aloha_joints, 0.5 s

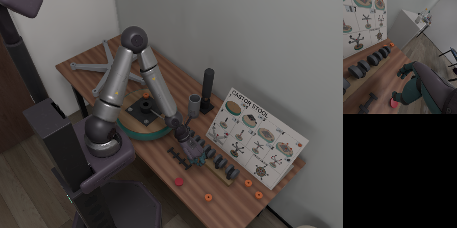R joints -17 47 -48 131 9 -2 56, 352 -232 151, -1 1 -100, 16 -99 -1, 44, tips 15 17 124, 24 77 125, 6 76 125, -10 40 66, -22 39 60. Torso joints 672. Base. Camera -192 -673 1307, 43 47 -77, 74 -67 1
[-0.297, 0.816, -0.830, 2.278, 0.160, -0.042, 0.986, 0.46, 0.015, 0.017, 0.124, 0.024, 0.077, 0.125, 0.006, 0.076, 0.125, -0.010, 0.040, 0.066, -0.022, 0.039, 0.060, 0.672, 0.000, 0.000, 0.000]

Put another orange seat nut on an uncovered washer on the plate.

[0.360, 0.956, -0.583, 2.093, -0.261, -0.379, 0.920, 0.46, 0.015, 0.017, 0.124, 0.024, 0.077, 0.125, 0.006, 0.077, 0.125, -0.010, 0.040, 0.066, -0.021, 0.039, 0.060, 0.671, 0.000, 0.000, 0.000]
